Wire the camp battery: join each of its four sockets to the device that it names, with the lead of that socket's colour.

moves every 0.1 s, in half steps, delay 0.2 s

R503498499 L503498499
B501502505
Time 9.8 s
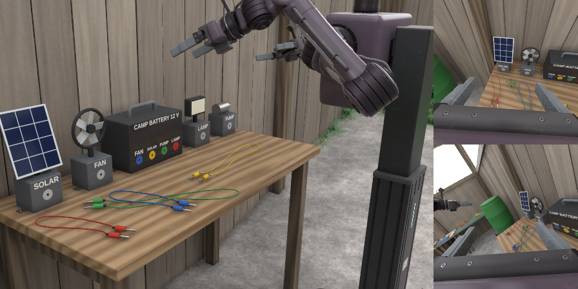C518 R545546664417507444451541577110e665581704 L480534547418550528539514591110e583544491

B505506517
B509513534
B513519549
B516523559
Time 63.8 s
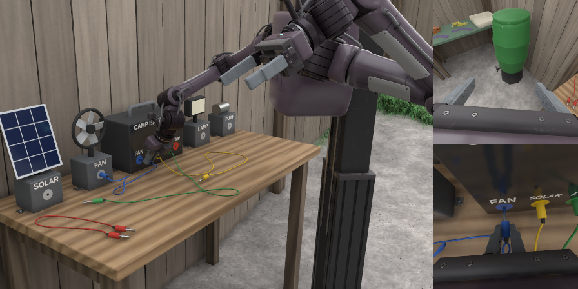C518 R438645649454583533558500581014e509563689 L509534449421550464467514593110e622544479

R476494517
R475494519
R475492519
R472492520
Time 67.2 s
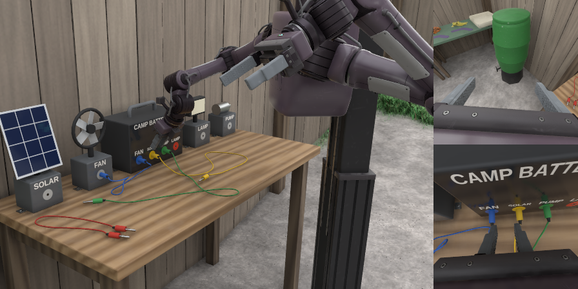C518 R451629657454582533558501581030e519554700 L509534449421550465467514593110e622544479

R547472550
R530484533
R513494513
R503498504
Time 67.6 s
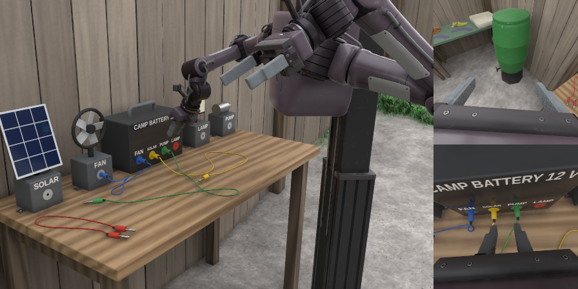C518 R463622668454582533558500581030e531544708 L509534449421550464467514593110e621544479

hold
hold
hold
B500500499
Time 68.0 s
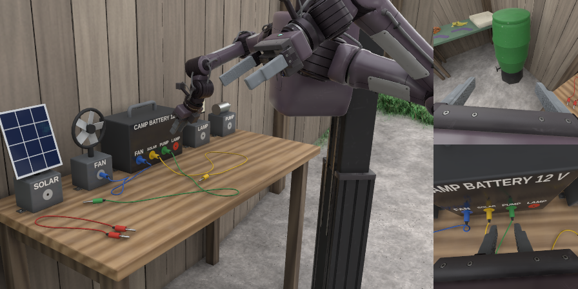C518 R463621668454583533558500581030e531543708 L508534449421550464467514593110e621544479

B500500490
B500500474
B500500457
R502500501 B499500444
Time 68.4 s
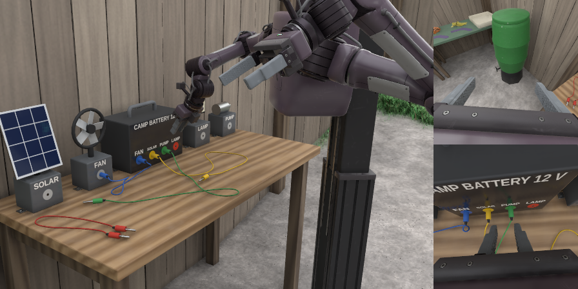C518 R465621671455583534560500580030e536543710 L506534450420550466469514594110e618544478

B499500437
B500500435
B500500438
B499500446
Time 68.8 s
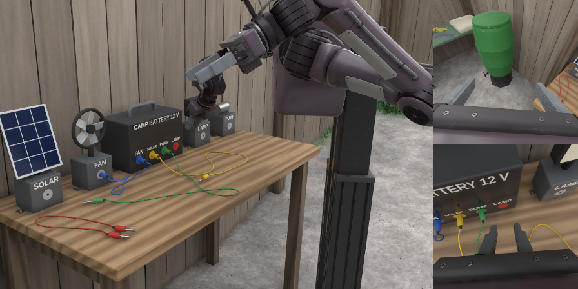C518 R482621689461583541573500568030e560543715 L484534465416550481486514598110e598544472

B499500458
B500500473
hold
hold
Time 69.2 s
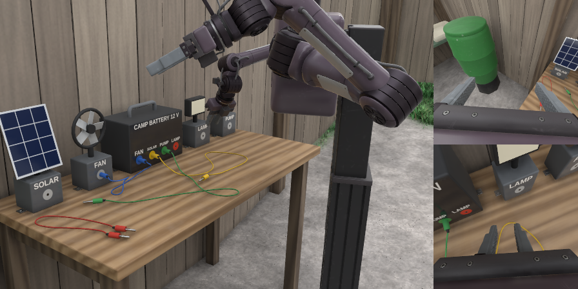C518 R500621702468583546583500556030e578543716 L467534481414550494501514599110e583544470

hold
hold
hold
R502500496500498500500
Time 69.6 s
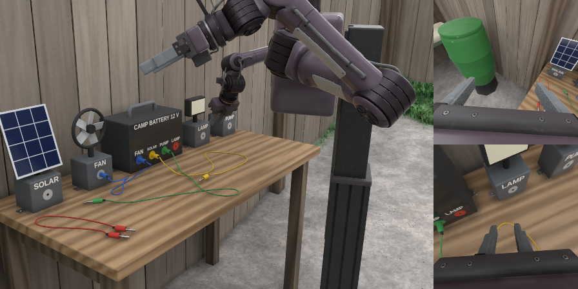C518 R501621702468583547583500556030e578543716 L466534481414550494501514599110e582544470

R500506482500486500500
R498512463500474500500
R499512453500468500500
R498512450500464500500
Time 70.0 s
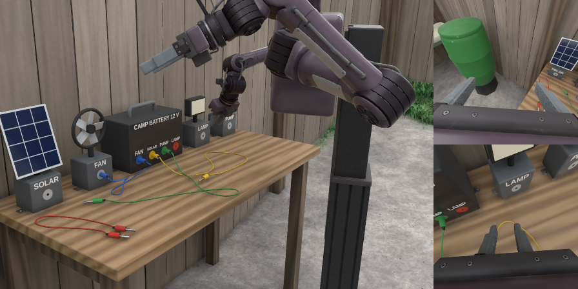C518 R500623698464583543577500564030e580543716 L466534481414550494501514599110e582544470

R499514448499462502500
R500514446499460502500
R499512448502460501500
R498512450500462500500
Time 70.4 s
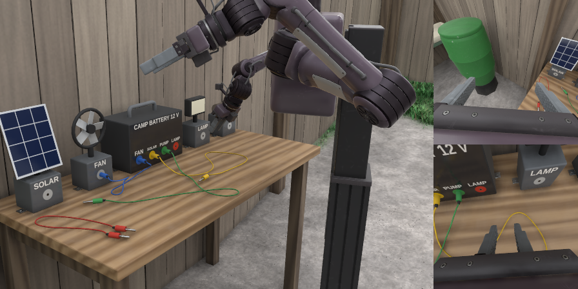C518 R499626687453583531556500583030e585539716 L466534481414550494501514599110e582544470

R499512448499462502500
R499512448499460502500
R501512449500460500500
R501514449500462500500
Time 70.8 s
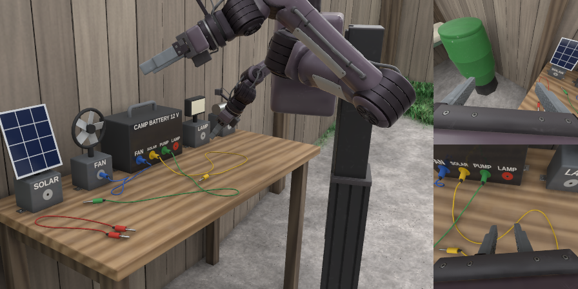C518 R498629676446582517529500596030e587539716 L466534481414550494501514599110e582544470

R500514451499462502500
R502514452499462502500
R503514450500462500500
R502516452500462500500
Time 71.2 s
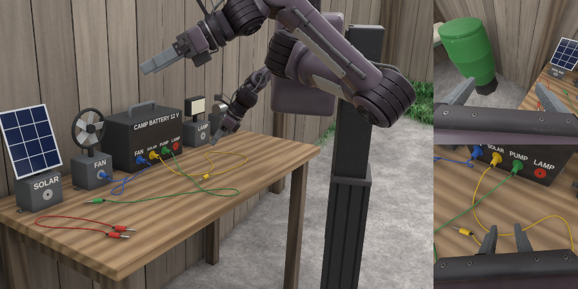C518 R498632665443582500500500600030e587541716 L466534481414550494501514599110e582544470

R501516453500462500500
R501516453500462500500
R503518454500462500500
R503520457500462500500
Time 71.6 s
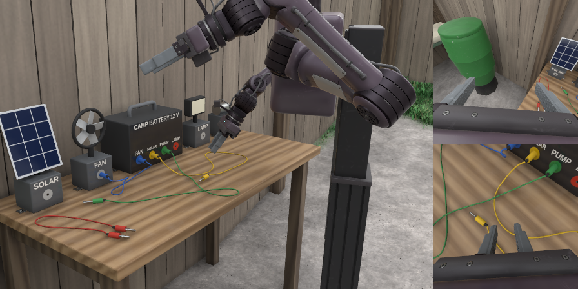C518 R498636654445582484471500596030e584545716 L466534481414550494501514599110e582544470

R501520458499462502500
R501522462499462502500
R500524469498466499500
R498524477498470499500
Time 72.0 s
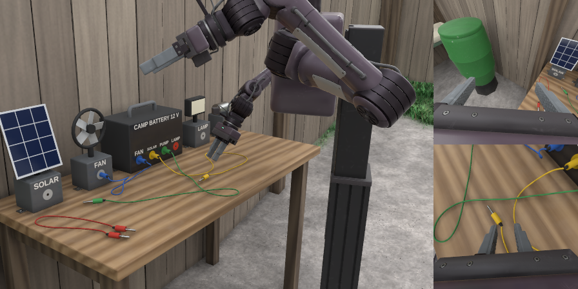C518 R497640645451582470448500585030e581549715 L466534481414550494501514599110e582544470

R499514488500482500500
hold
hold
R492512489e486512497
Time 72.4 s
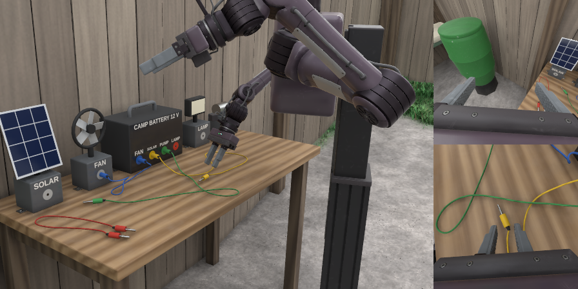C518 R497645641457582461433500574030e577553714 L466534481414550494501514599110e582544470

R481524479499502502500e471526490
R478532480
R488536488500502500500
R496530494
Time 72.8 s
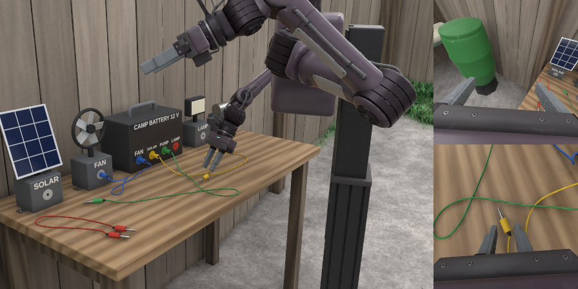C518 R494648639457581461434500575030e574556713 L466534481414550494501514599110e582544470

R501522498
hold
R502502501
hold
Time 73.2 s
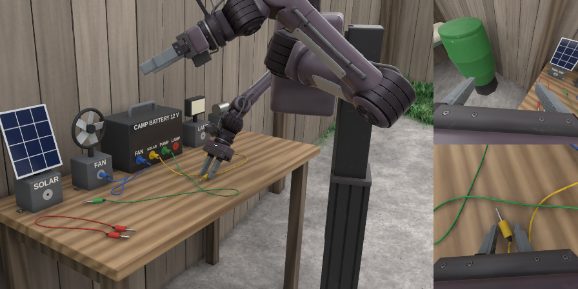C518 R493654637457582462434500575030e571561711 L466534481414550494501514599110e583544470

R502500501500500500470
hold
hold
hold
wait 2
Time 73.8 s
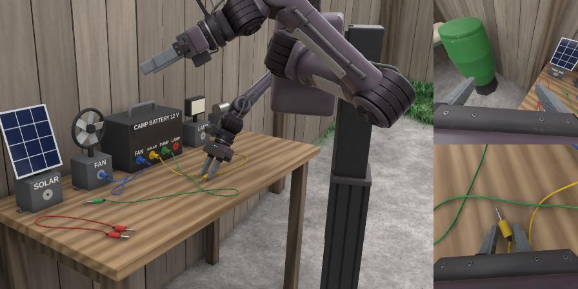C518 R493655637457582462434500575016e571561711 L466534481414550494501514599110e582544470

R500488500
R499466502
R494450504500508500500
R487446507500520500500
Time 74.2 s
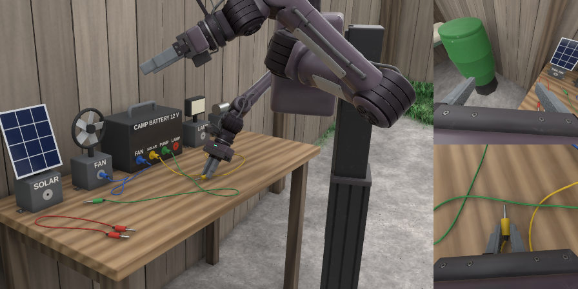C518 R492653637457582462434500575015e571560712 L466534481414550494501514599110e582544470

R479448512501530498500
R473456513501534498500
R468464515501536498500
R463468520501538498500
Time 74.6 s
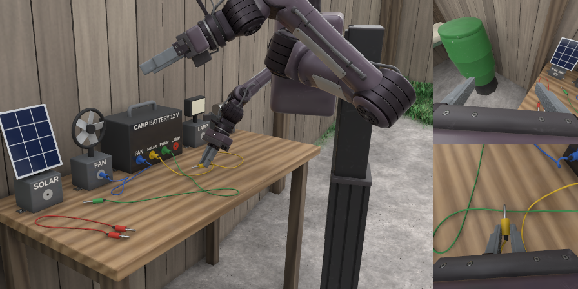C518 R489641639451582470448500585015e571557713 L466534481414550494501514599110e582544470

R458472522501534498500
R453478523503528499500
R462486519501520498500
R482492509500510500500
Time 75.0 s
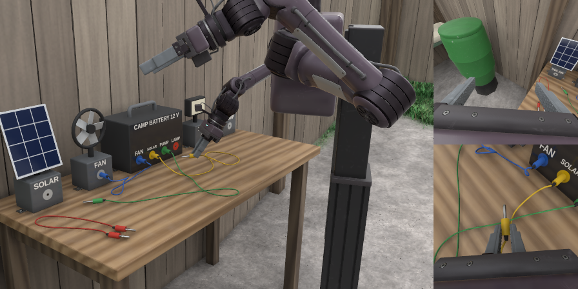C518 R480635644447583484472500596015e566559711 L466534481414550494501514599110e582544470

hold
hold
R504500500
B501503503
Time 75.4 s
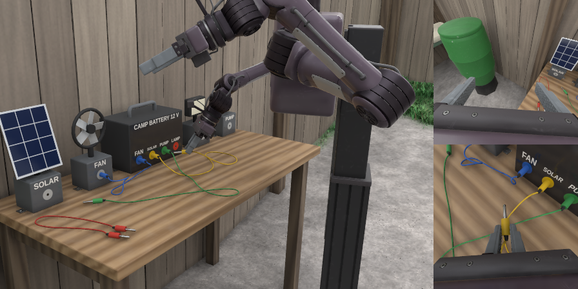C518 R476634646446583488479500598015e564560711 L466534481414550494501514599110e583544470

B506510510
B512522520
B518533530
B522542538
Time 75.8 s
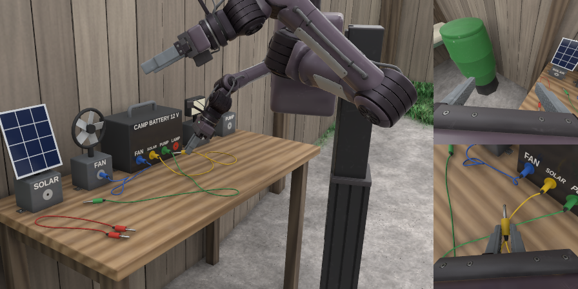C518 R473634642446583487477500597015e557560707 L467533478413550492499514599110e582544466

B525549544
B527554548
B527555550
B526554549
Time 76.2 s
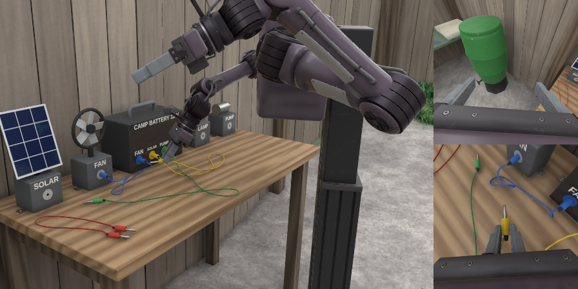C518 R454634616448583481467500594015e534560692 L465534452415550484489514598110e582544455

B525550545
B522544540
B518535533
B513525524
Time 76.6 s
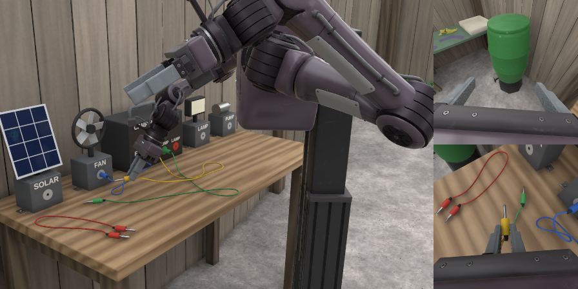C518 R432634572452583474452500588015e495560658 L470534412419550470473513595110e585544433

B508514514
hold
hold
hold
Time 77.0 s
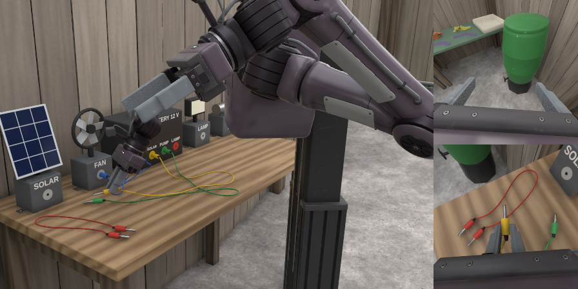C518 R425634555453583471446500584015e486559648 L473534397421550465467513593110e587544428

hold
hold
hold
hold
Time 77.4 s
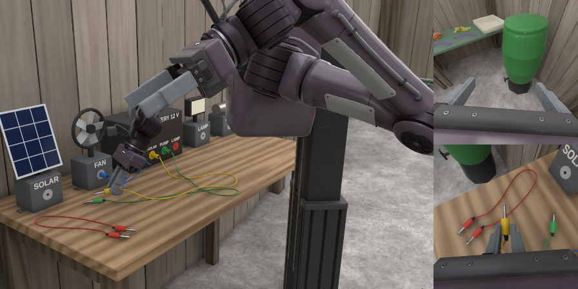C518 R426634557453583470446500584015e486560648 L474534399421550465467514593110e586544428

hold
hold
hold
hold
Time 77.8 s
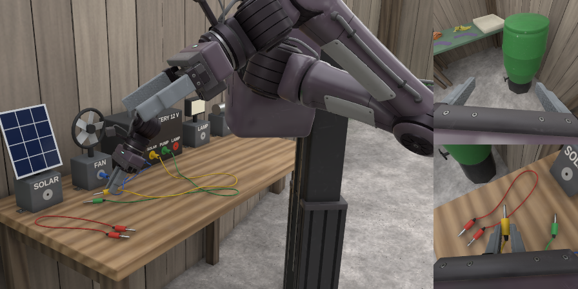C518 R426634556453583470446500584015e486560648 L473534398421550465467513593110e586544428

R489500486500512500500
R478500473500524500500
R472500475500532500500
R472502479500536500500
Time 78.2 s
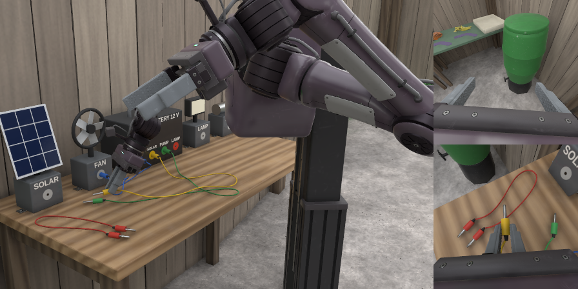C518 R424634554452583473452500588015e483563644 L474534398421550465467514593110e586544428

R476504486500538500500
R478504491502538501500
R479504496502538501500
R478506500500536500500
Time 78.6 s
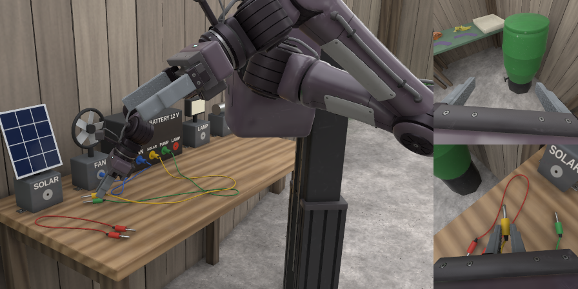C518 R418635550447583485474500597015e478569636 L473534398421550465467514593110e586544428

R476506504500536500500
R477506506500538500500
R476508508499538502500
R474510512500538500500
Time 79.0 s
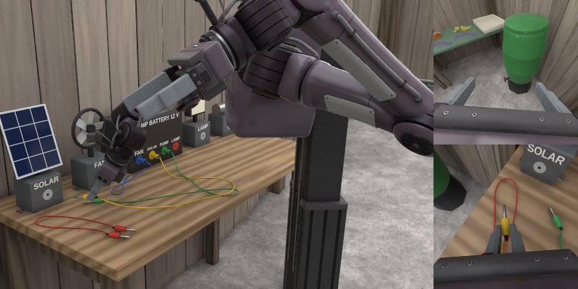C518 R413636549445583501502500600015e475578625 L473534398421550465467514593110e586544428

R470510516500536500500
R467512522502536501500
R459514529500538500500
R451516531499536502500
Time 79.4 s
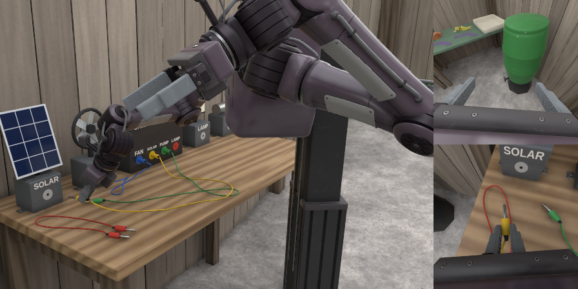C518 R405639552448583519534500594015e475587610 L473534398421550465467513593110e587544428

R443516539499528502500
R442516540500518500500
R448514537500508500500
R461510530499502502500
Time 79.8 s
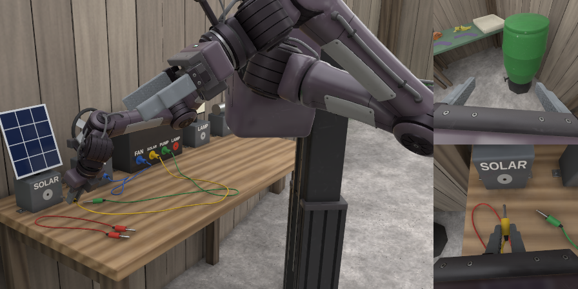C518 R395642559454583530554500584015e471585606 L473534398421550465467513593110e587544428

R479504519
hold
R502498501
hold
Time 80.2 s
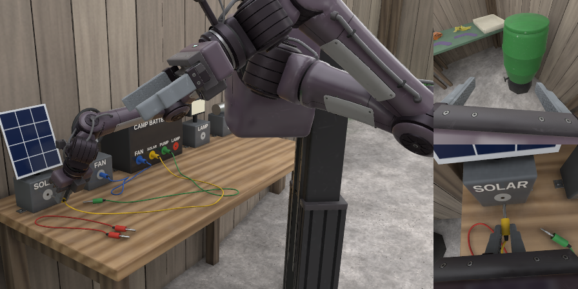C518 R386645565455583532558500582015e467580608 L473534398421550465467514593110e587544428

hold
R496498503499500497500
R491498504497498496500
R488498510
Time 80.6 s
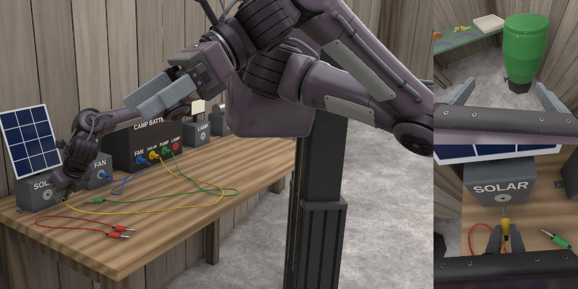C518 R386645565455583532558500582015e467580608 L473534398421550465467513593110e587544428

R487498513
R484498514
R480498517
R479498516
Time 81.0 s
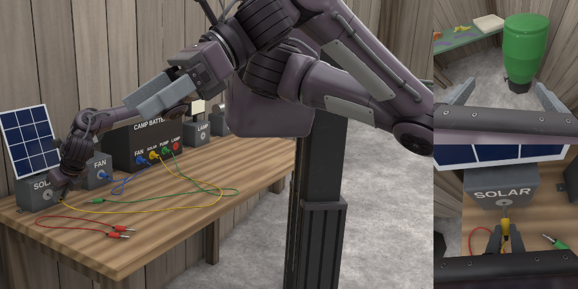C518 R383645567456584531557500582015e465578608 L473534398421550465467514593110e587544428

R479496516
R479494516
R479494516
R475494519
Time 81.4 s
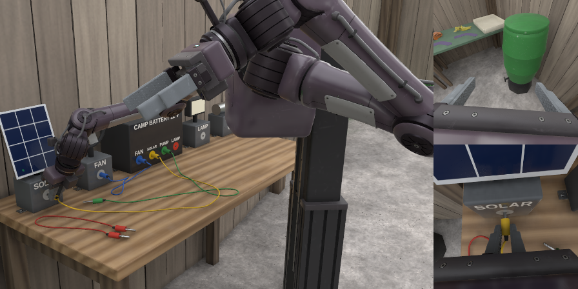C518 R380645569457585530557499582015e464577607 L474534398421550465467513593110e587544428

R471494522
R470492521
R479492516
R495494506
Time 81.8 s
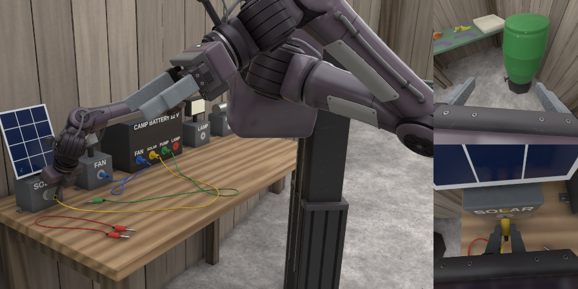C518 R377645571457585530557499582015e463575607 L474534398421550465467513593110e586543428

R505496498
R508496497
hold
hold
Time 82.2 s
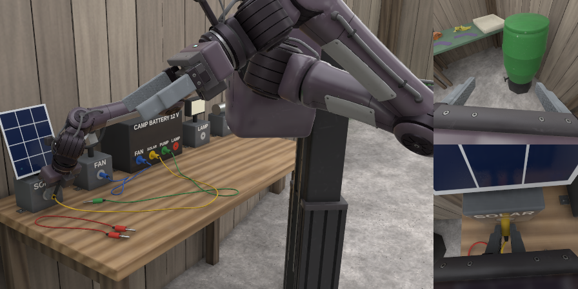C518 R377645571457585530557500582015e463576608 L473534398421550465467514593110e586544428

R505496498500500500515
hold
hold
hold
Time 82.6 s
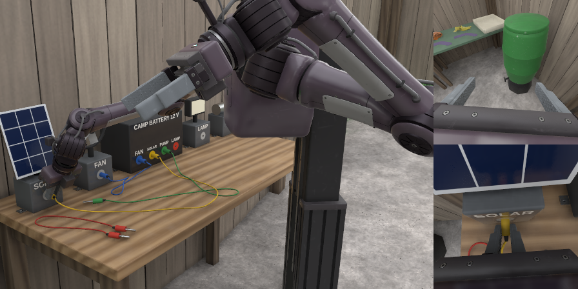C518 R377645571456584530557500582014e463576608 L473534398421550465467514593110e587544428

hold
hold
R504496500
R514484498
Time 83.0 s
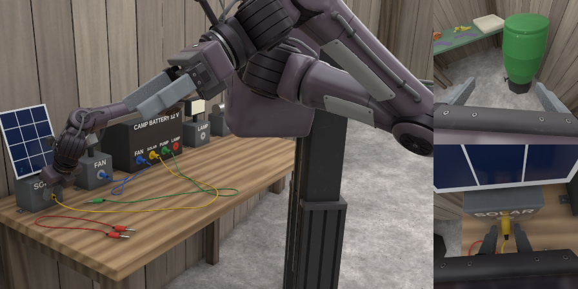C518 R378645570456584531557500582029e463576608 L474534398421550465467513593110e587544428

R528470494500498500500
R544462497500492500500
R560460505500486500500
R575468520501478503500
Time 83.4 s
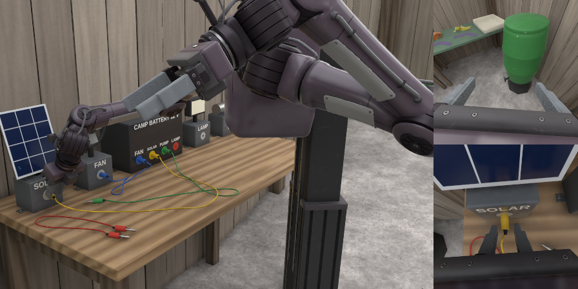C518 R382641569455584530555500583029e466578610 L473534398421550465467513593110e587544428

R585478531503472504500e558510576
R587492541501468503500e561486597
R583506544502466501500
R574522544502464501500
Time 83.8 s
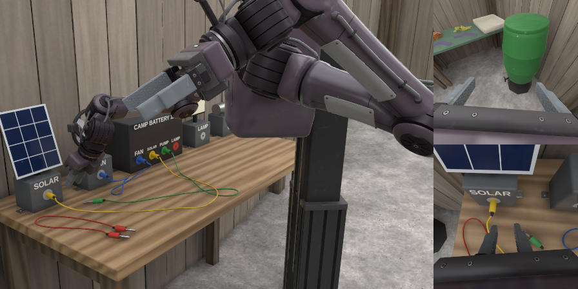C518 R399634573449583522539500592029e479580627 L474534398421550465467513593110e587544428

R563532540499466502500
R542540532499470502500
R522542522499476502500
R508526511499486502500
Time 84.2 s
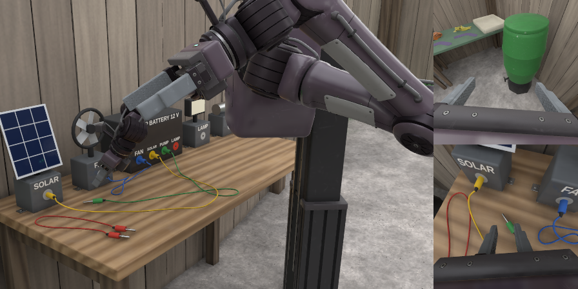C518 R412638581444582510518500598029e488568644 L473534398421550465467514593110e586544428

R503508504
hold
hold
R486512502
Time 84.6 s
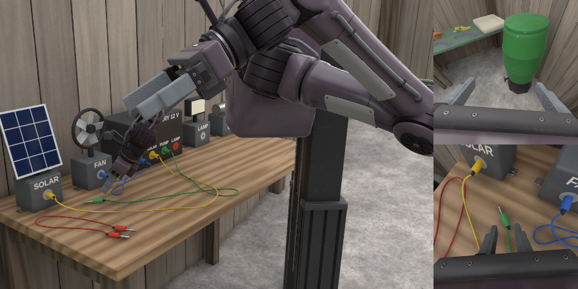C518 R415644583443582503506500600029e492563649 L473534398421550465467514593110e586544428

R471526504
R472534502
R479536501
R488530501
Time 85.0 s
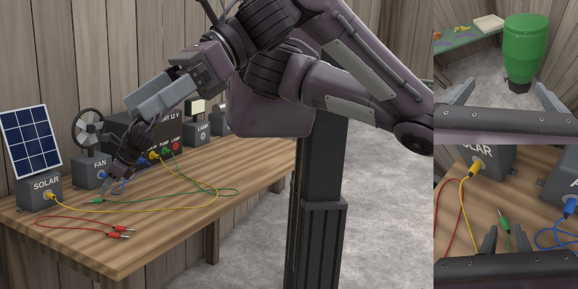C518 R411648584443582503506500600029e490565647 L474534398421550465467514593110e586544428

R497522501
R502512501
hold
hold
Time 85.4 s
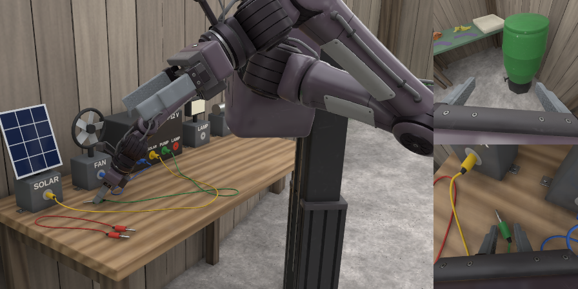C518 R409655584443582503506500600029e489568645 L473534398421550465467514593110e586544428

R502500501500500500470
hold
hold
R502498501
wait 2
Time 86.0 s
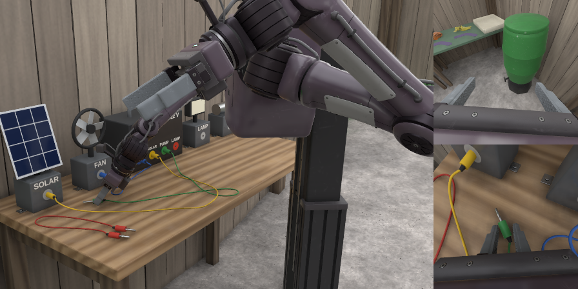C518 R409655584443582503506500600015e489568645 L473534398421550465467514593110e586544428

R502494501
R503476499
R506456496500498500500
R519440489501488498500
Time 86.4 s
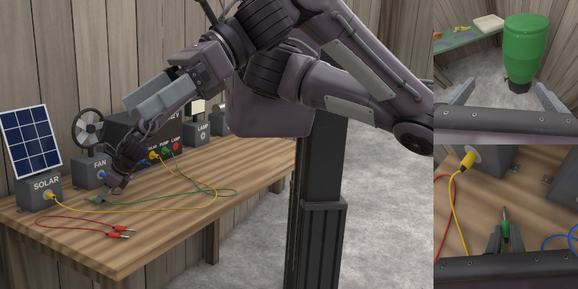C518 R409653584443582503506500600015e489567645 L473534398421550465467514593110e586544428

R530432479501480498500
R546438467501474498500
R559448458499470497500
R559464458499476497500
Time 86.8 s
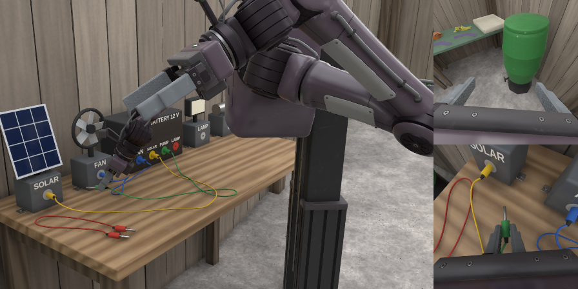C518 R415639579444582496492500600015e491561650 L473534398421550465467514593110e586544428

R551478465501486498500
R530492479
R510498494500498500500
hold
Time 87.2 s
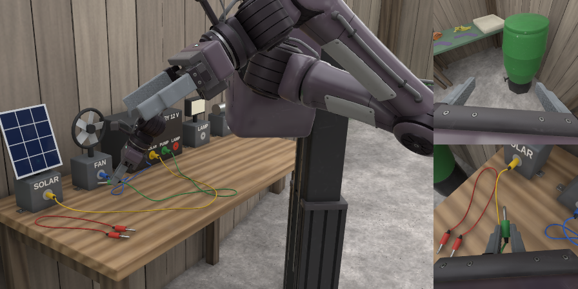C518 R425634571446583489480500598015e492559651 L474534398421550465467514593110e586544428

hold
hold
hold
B500499498
B499495492
